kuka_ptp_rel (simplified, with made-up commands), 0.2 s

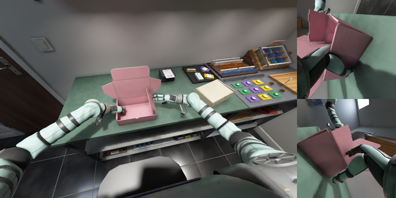R joints 19 42 -22 87 141 -55 -90, 485 -168 81, 46 59 -66, 4 73 68, 80, tips 13 -8 104, 18 83 106, 3 87 105. L joints 40 43 -52 96 77 -50 -36, 488 97 20, 42 -1 -91, -3 100 -2, 19, tips 13 -23 104, 17 -55 105, 3 -55 105. Torso joints 316. Base. Head -11 47. Camera 98 -17 591, 62 -13 -77, -20 -98 1

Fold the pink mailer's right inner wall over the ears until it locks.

R: PTP_REL {A1 0.83, A2 -1.04, A3 -1.68, A4 1.69, A5 -3.34, A6 3.25, A7 1.34}
R: GRIP(73.5)
R: SET_thumb({thumb_x 0.9, thumb_y 2.8, thumb_z 0.2})
R: SET_middle({middle_x 0.0, middle_y -2.2, middle_z 0.5})
L: PTP_REL {A1 -0.04, A2 0.03, A3 0.01, A4 0.00, A5 0.03, A6 0.05, A7 -0.07}
L: GRIP(19.2)
